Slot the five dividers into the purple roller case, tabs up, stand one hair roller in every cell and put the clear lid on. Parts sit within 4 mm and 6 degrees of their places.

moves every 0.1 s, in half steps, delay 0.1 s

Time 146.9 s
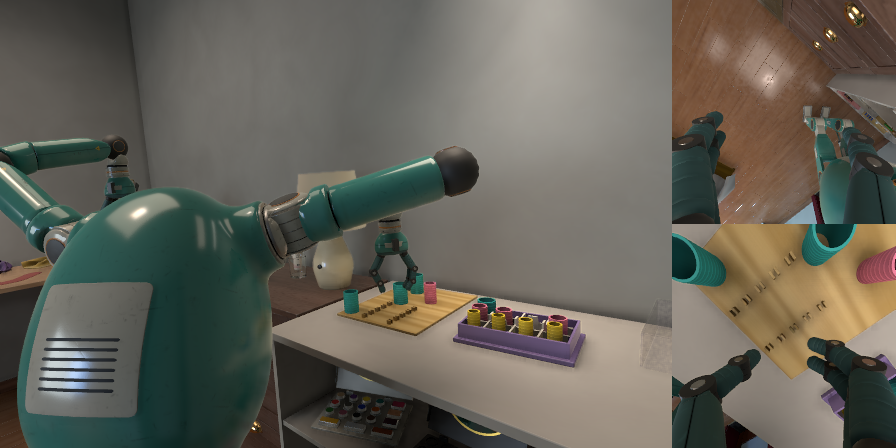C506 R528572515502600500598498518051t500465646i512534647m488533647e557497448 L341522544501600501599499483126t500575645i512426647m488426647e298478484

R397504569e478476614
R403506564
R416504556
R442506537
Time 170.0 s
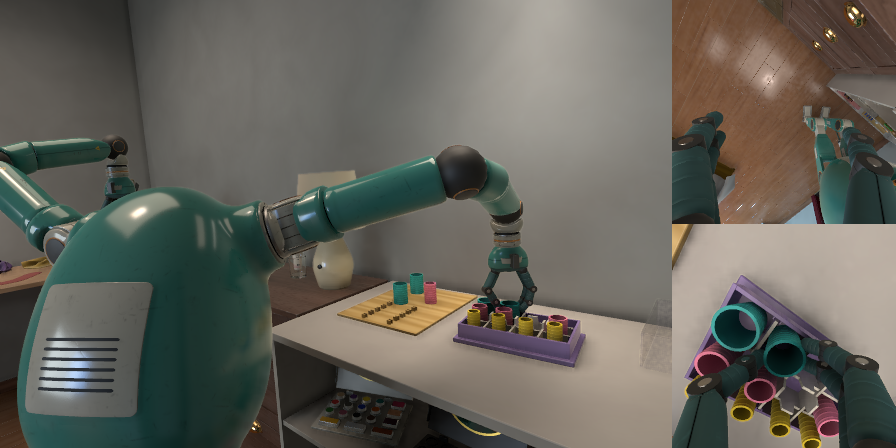C506 R599581483501600500600499500038t500472645i512527646m488526647e555499426 L341522544501600501599499483126t500575645i512426647m488426647e298478484

Rt500512497i500491498m500491498
Rt500504499i500497499m500497499
Rt500499500i500501500m500501500
Rt500498500i500502500m500502500
Rt500497500i500503500m500503500
Rt500496500i500504500m500504500
Rt500496500i500504500m500505500
Rm500504500
hold
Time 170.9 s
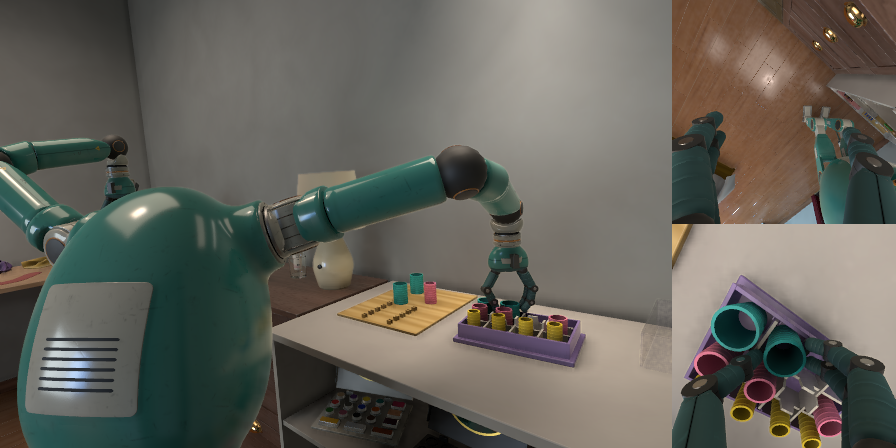C506 R599581483501600500600499500048t500467645i512532646m488532647e555499426 L341522544501600501599499483126t500575645i512426647m488426647e298478484

hold
R500498500
R500488500
R500476500
R500462500e496504485
R499456502
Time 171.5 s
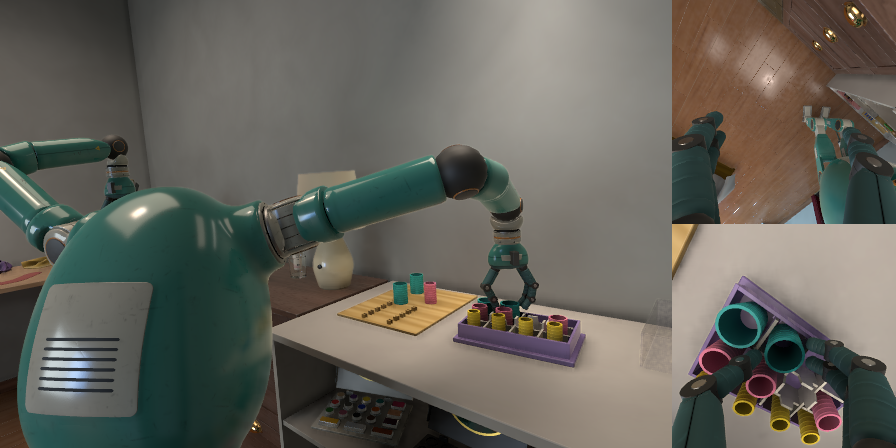C506 R599576483502600500600498501048t500467645i512532646m488532647e555499424 L341522544501600501599499483126t500575645i512426647m488426647e298478484

R492470511
R484488526500500500500t500502500i500498500m500498500
R466498555t500504500i500497500m500497500
R451500580t500502500i500498500m500498500
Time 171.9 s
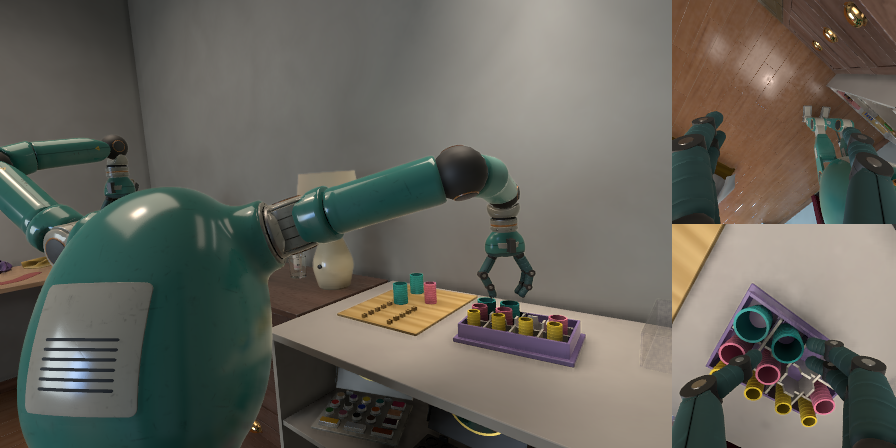C506 R597572487502600501600498500046t500468645i512531646m488531647e555499426 L341522544501600501599499483126t500575645i512426647m488426647e298478484

R442500596t500505499i500496499m500495499
R437500603t500499500i500499500m500499500
R435500603t500499500m500501500
R435502603t500498501i500501501
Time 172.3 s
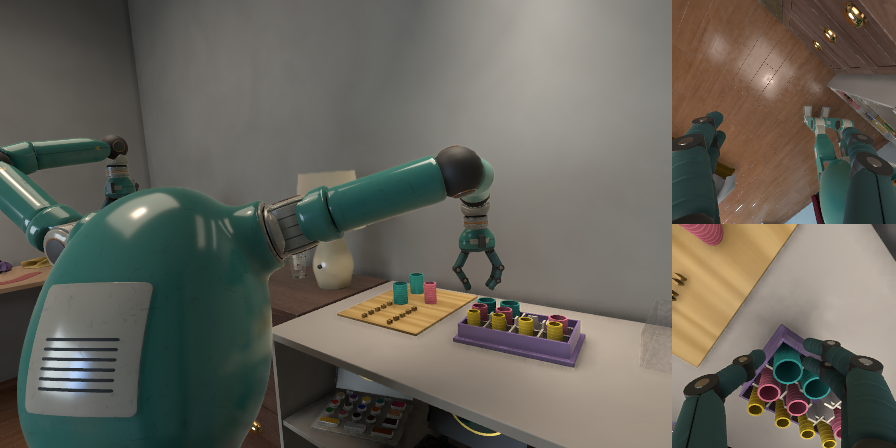C506 R584572507502600500600498501041t500470645i512529646m488528646e557499440 L341522544501600501599499483126t500575645i512426647m488426647e298478484

R436504604501500498500
R437504603e495500587
R441506593e488494582
R451506580e487498574
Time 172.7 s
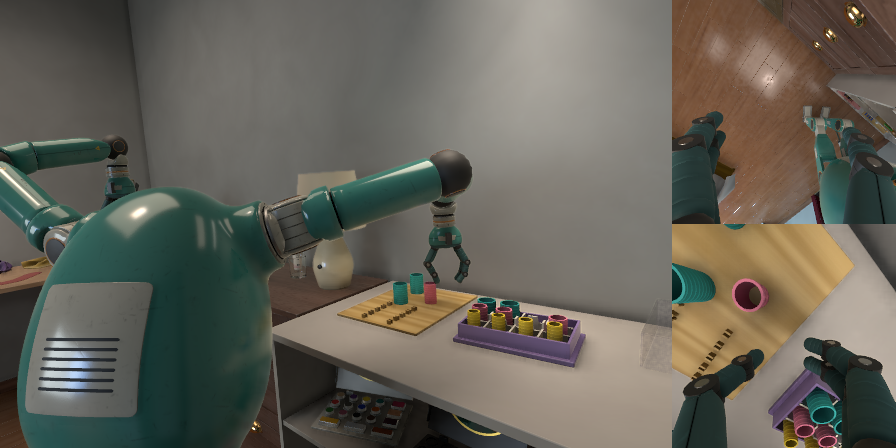C506 R570573529502600500600498501044t500469646i512530647m488530646e556499458 L341522544501600501599499483126t500575645i512426647m488426647e298477484

R468506553
R483504527
R495502511
hold
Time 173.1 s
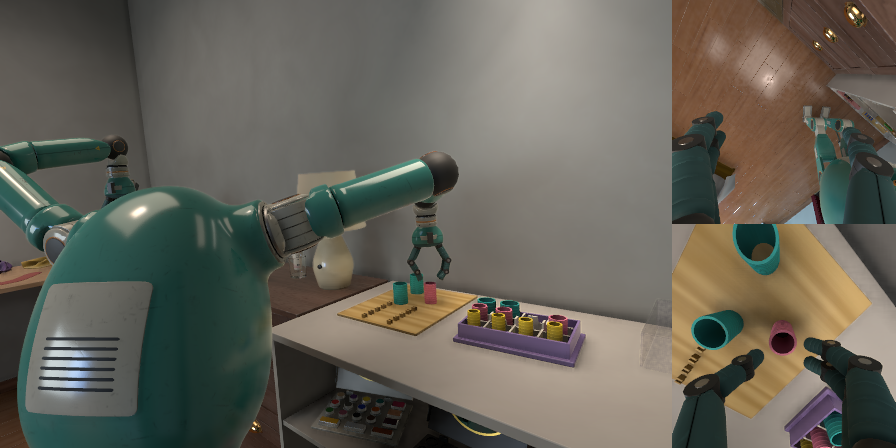C506 R564574539502600500600498501044t500469646i512530647m488530646e555499466 L341522544501600501599499483126t500575645i512426647m488426647e298477484

hold
R500504500
R500510500t500505500i500495500m500496500
R500520500i500494500
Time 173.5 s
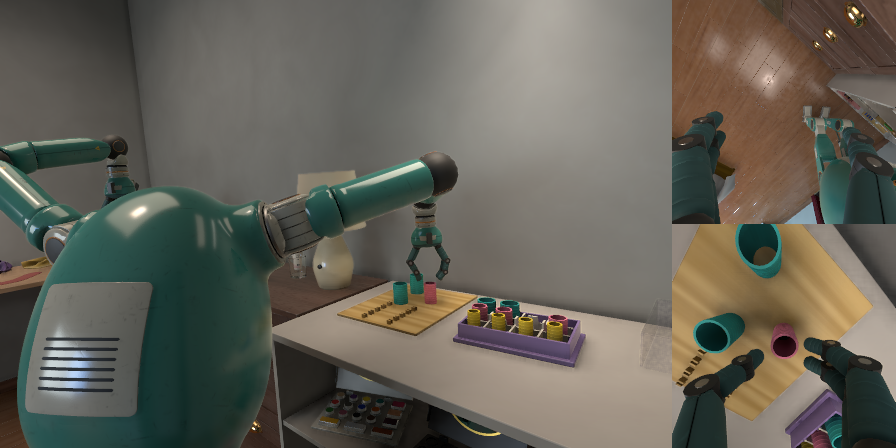C506 R563575539502600501600498501042t500470646i512529647m488529646e555499466 L341522544501600501599499483126t500575645i512426647m488426647e298477484

R500528500499498502500t500506500i500494500m500495500
R500524500t500506500i500494500m500496501
R500514500500500500500t500506500i500494500m500496500
Rt500500499i500499500m500495500
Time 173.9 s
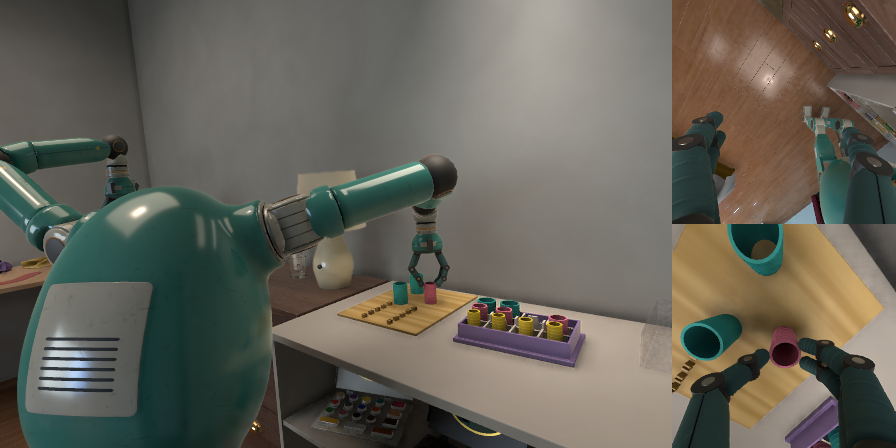C506 R563579539502600500600498501030t500476646i512523647m488524647e555501467 L341522544501600501599499483126t500575645i512426647m488426647e298477484

Rt500502499i500498499m500499499
R500504500t500506498i500495498m500497499
R500502500t500511498i500493498m500495499
Rt500509498
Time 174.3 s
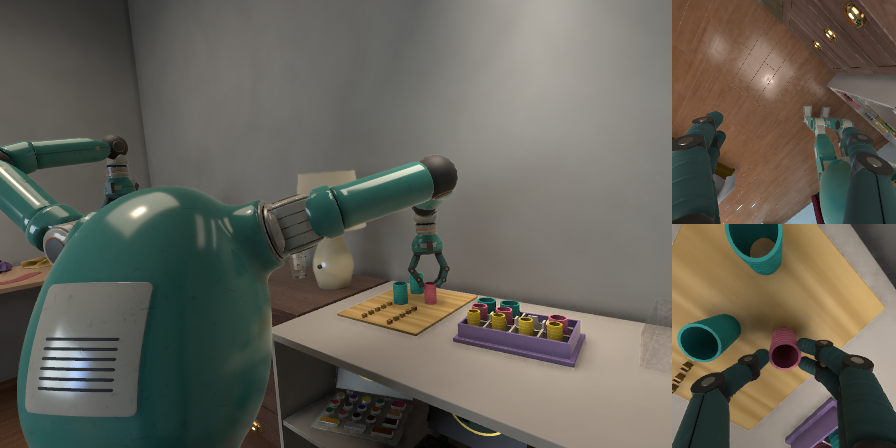C506 R563580539502600500600498501028t500477645i512522647m488523646e555501467 L341522544501600501599499483126t500575645i512426647m488426647e298477484

Ri500493498
R501498498t500509497i500492498m500494498
R503486495
R506466487
R519436462500498500500
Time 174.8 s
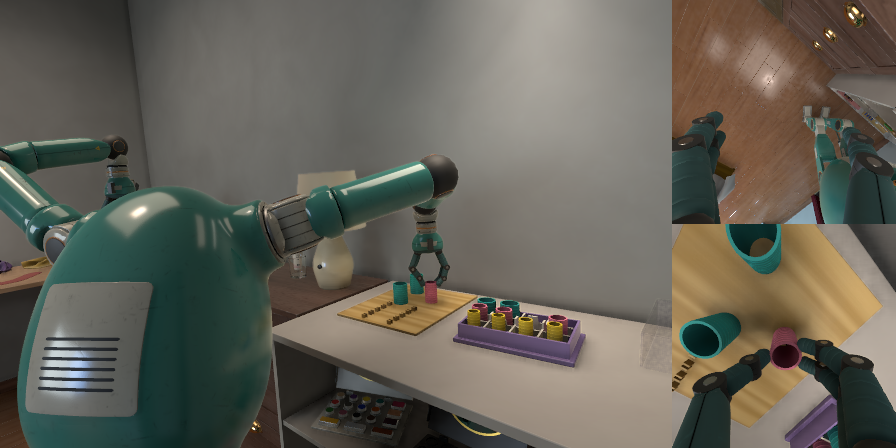C506 R565575537502600500600498501028t500478645i512522647m488523646e555500465 L341522544501600501599499483126t500575645i512426647m488426647e298477484

R535416434500496500500
R547422406500494500500
R555444392500492500500m500493498
R558470387499492502500t500510497i500491498
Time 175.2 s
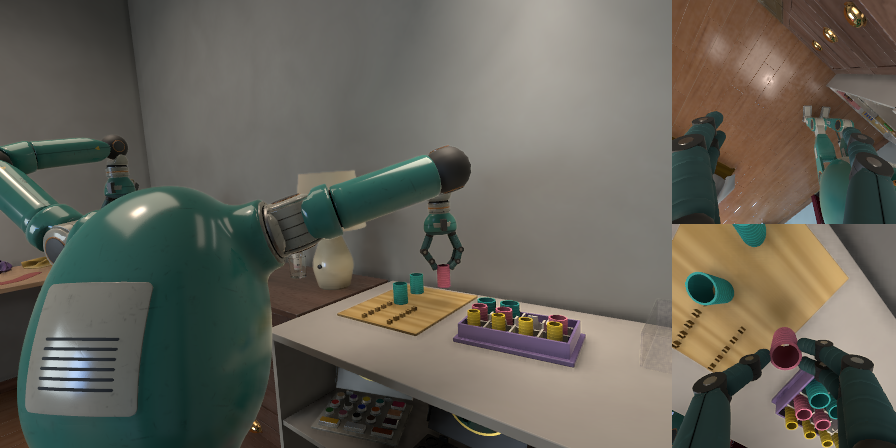C506 R574561520502600501600498505028t500478645i512522647m488523646e557497446 L341522544501600501599499483126t500575645i512426647m488426647e298477484

R558490387499492502500
R558500387500492500500e491514408
R557500384500494500500e488520413
R556500386499494502500
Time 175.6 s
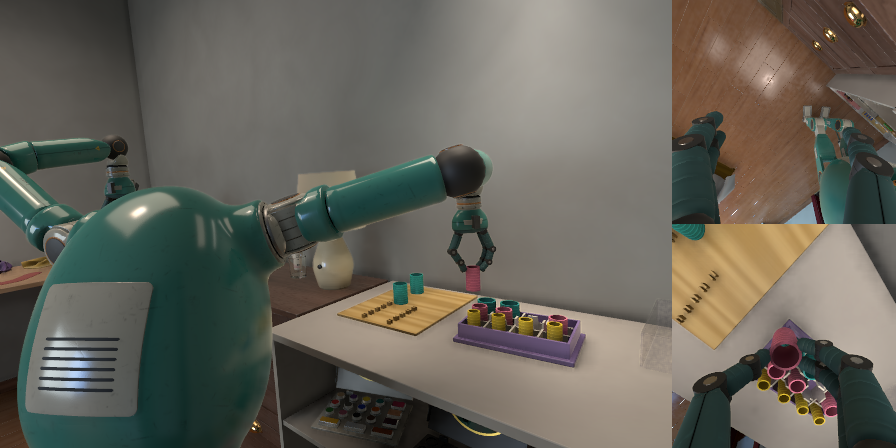C506 R586559496502600502599498511028t500478645i512522647m488523646e555500425 L341522544501600501599499483126t500575645i512426647m488426647e298478484

R558500387498492499500
R557500388498492499500
R552500395500494500500
R540506418500496500500
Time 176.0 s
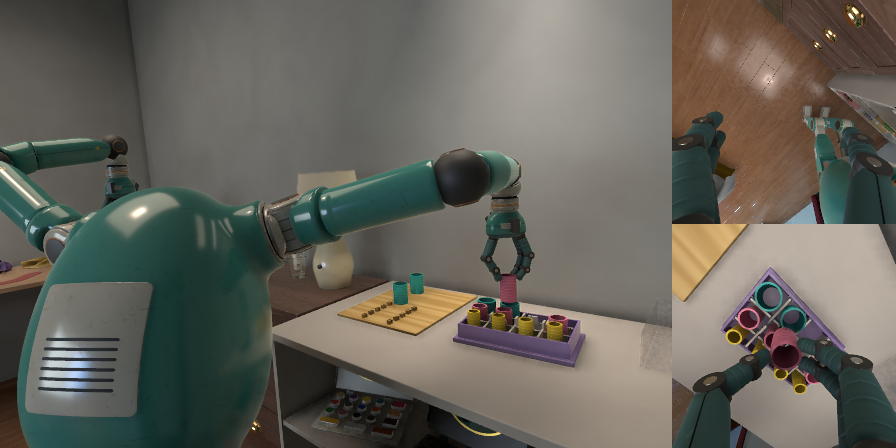C506 R598560472501600502599498516028t500478645i512522647m488523646e551501412 L341522544501600501599499483126t500575645i512426647m488426647e298478484

R528512446498496499500e492510480
R514518473
R506522492
R501516498500500500500
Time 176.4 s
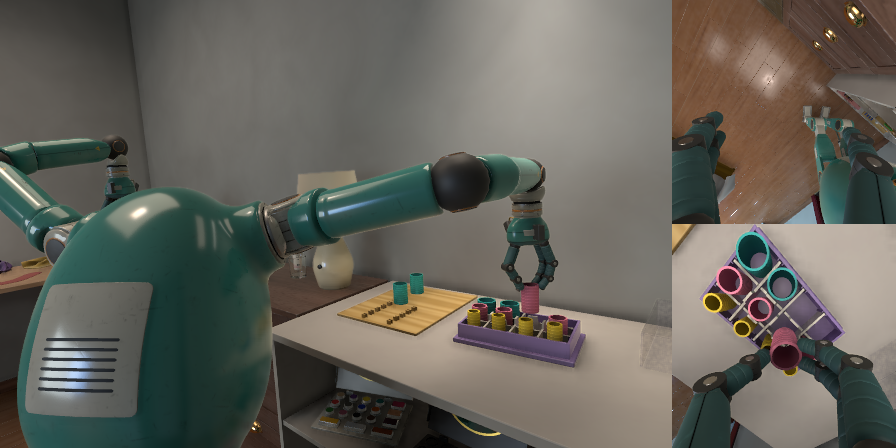C506 R602563464502600501598498518028t500478645i512522647m488523646e550503409 L341522544501600501599499483126t500575645i512426647m488426647e298478484

R500510500
hold
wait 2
R500500503
R499500504
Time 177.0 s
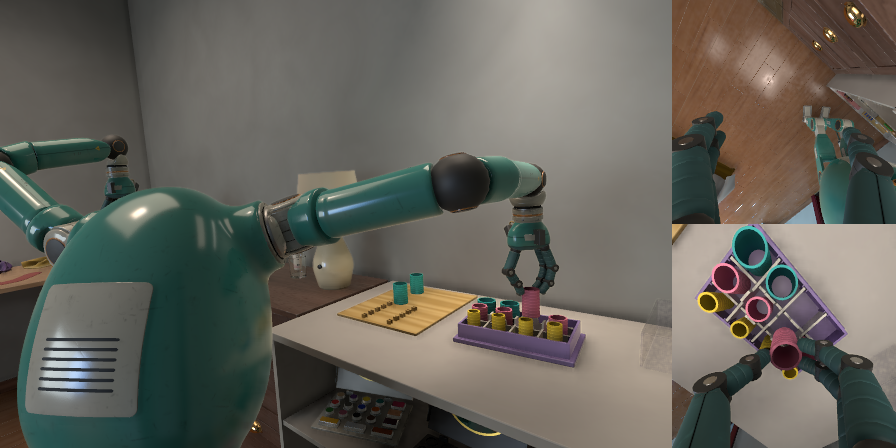C506 R602564464502600501598498518028t500478645i512522647m488523646e550503409 L341522544501600501599499483126t500575645i512426647m488426647e298478484

R499502504
R499506504
R499518504
R500530503503500500500
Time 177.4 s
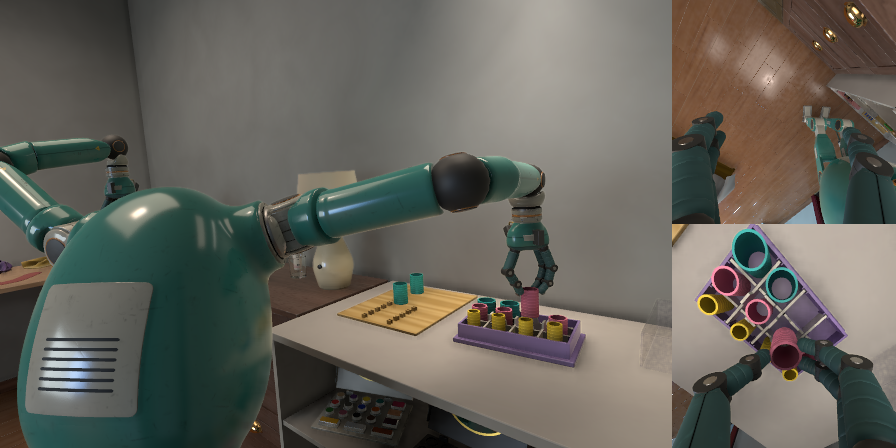C506 R602565465502600501598498518028t500478645i512522647m488523646e550503410 L341522544501600501599499483126t500575645i512426647m488426647e298478484

R500538500
R500542500500500500500
R500542500
R500538500
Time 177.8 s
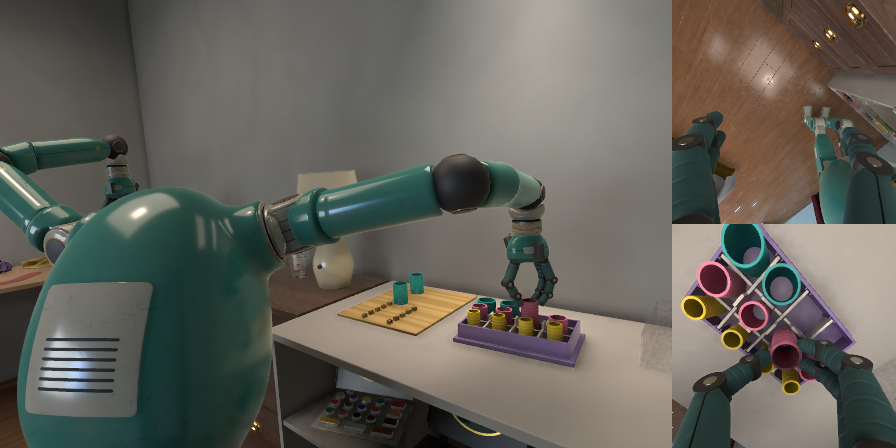C506 R602575465502600502598498518028t500478645i512522647m488523646e550503410 L341522544501600501599499483126t500575645i512426647m488426647e298478484

R500526500
R500514500
R500506500
hold
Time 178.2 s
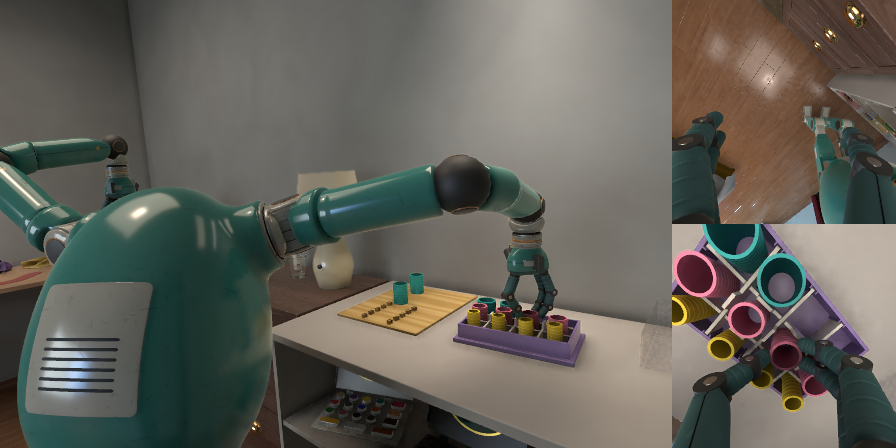C506 R602579465502600502598498518028t500478645i512522647m488523646e551504411 L341522544501600501599499483126t500575645i512426647m488426647e298478484

hold
Rt500505498i500495498m500496499
Rt500499500i500499500m500500501
Rt500499500i500502500m500502500
Rt500498500i500503500m500503500
Rt500497500i500504500m500504500
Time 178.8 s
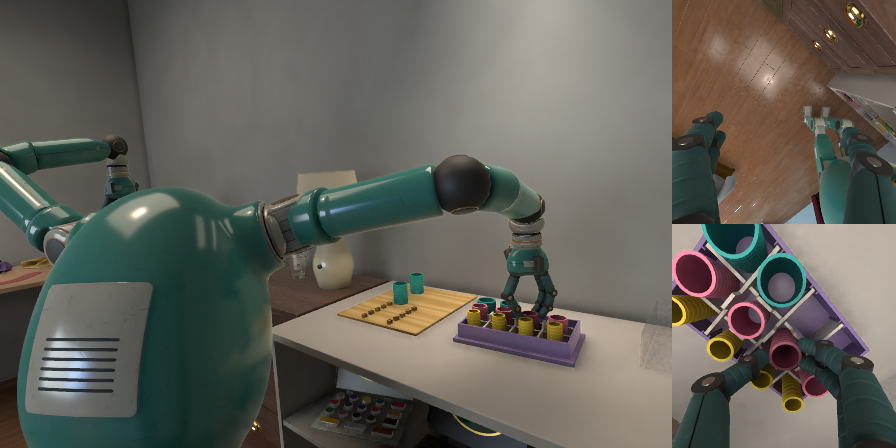C506 R602579465502600502598498518031t500476646i512524647m488524647e551504411 L341522544501600501599499483126t500575645i512426647m488426647e298478484

Rt500495500i500505500m500505500
Rm500502500
Ri500502500
hold
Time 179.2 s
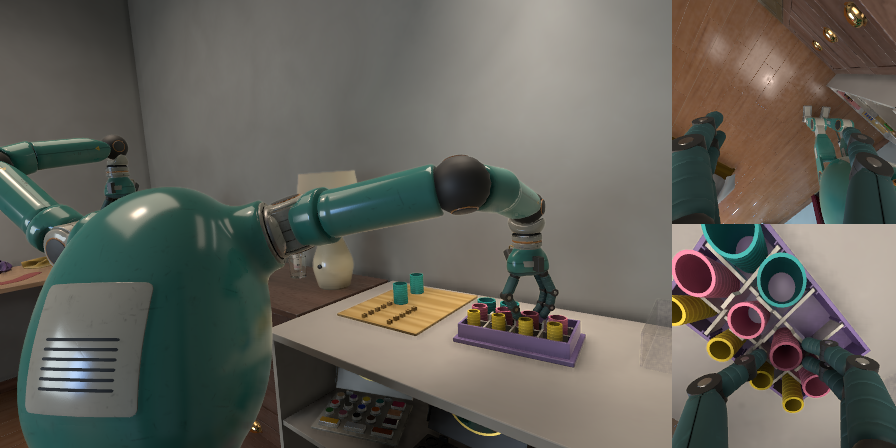C506 R602579465502600502598498518041t500471646i512529647m488528647e551504411 L341522544501600501599499483126t500575645i512426647m488426647e298478484

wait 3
R500492500
R500478500
R498470503t500495500i500505500m500506500e497502493
R493470510e499504494
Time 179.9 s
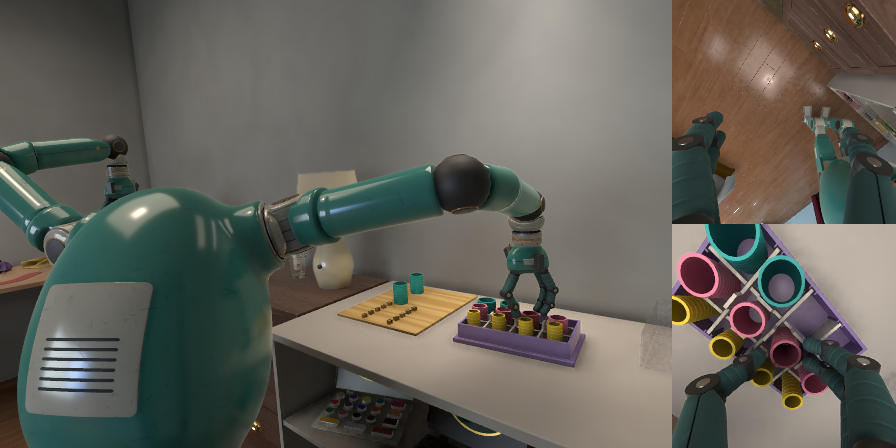C506 R602576465502600502598498518041t500470646i512529647m488528647e550504410 L341522544501600501599499483126t500575645i512426647m488426647e298478484

R476478530500502500500
R457490558500504500500t500498500m500502500
R438498584500506500500
R427500600500506500500
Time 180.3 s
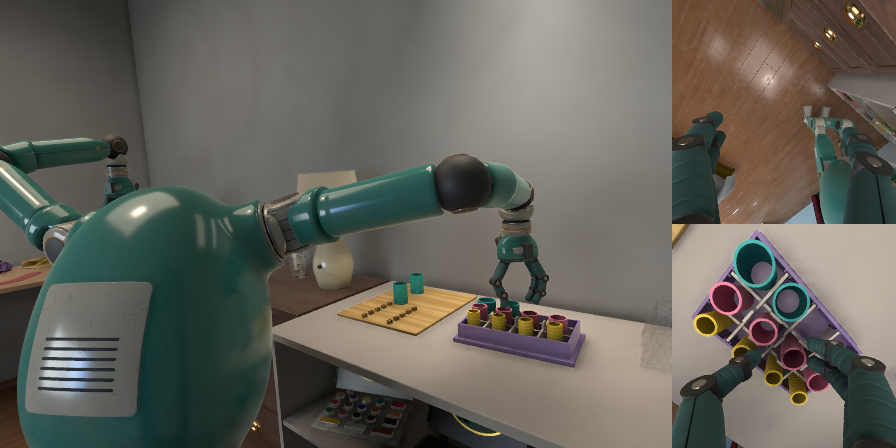C506 R594572477502600502599498515051t500466646i512533647m488534647e552502413 L341522544501600501599499483126t500575645i512426647m488426647e298477484

R421500606500506500500
R421500606499506502500
R421500606499506502500
R419500607500506500500
